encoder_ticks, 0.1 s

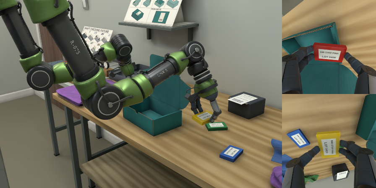R joints 4 15 95 -30 -96 -96, 599 -286 122, 21 16 -96, -2 99 16, 47, tips 0 -32 145, 12 33 146, -12 33 146. L joints -19 8 103 -30 -96 -95, 546 94 117, 16 -24 -96, 38 91 -16, 75, tips 0 47 145, 12 -45 147, -12 -45 147. Torso joints 676. Base. Camera -139 -955 575, 53 77 -35, 82 -58 -4
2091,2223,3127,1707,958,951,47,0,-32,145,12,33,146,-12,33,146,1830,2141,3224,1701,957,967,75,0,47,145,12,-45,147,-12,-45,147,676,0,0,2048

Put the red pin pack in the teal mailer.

2070,2182,3194,1731,928,957,33,0,-22,143,12,28,145,-12,22,144,1756,2193,3158,1693,858,1142,60,0,35,144,12,-35,146,-12,-35,147,676,0,0,2048
